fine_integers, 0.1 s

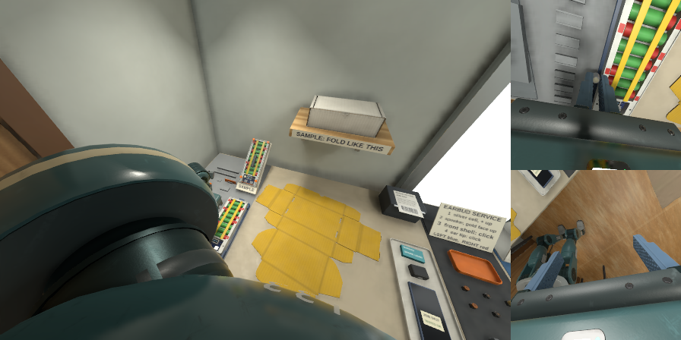R 284 -395 400, 0 0 -100, 0 -100 0, 110. L 209 443 66, 1 1 -100, 43 -90 0, 10. Base. Head 47 41. Camera 87 62 611, 51 55 -66, 73 -68 0
28361,-39455,39998,-31413,1,12,11000,20926,44336,6554,-30562,-6991,-155,1048,0,0,0,8194,7202

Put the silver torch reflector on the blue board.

28363,-39456,40003,-31409,-1,6,11000,18398,40374,6288,-30605,-7002,-81,784,-5,-19,4,8178,7199
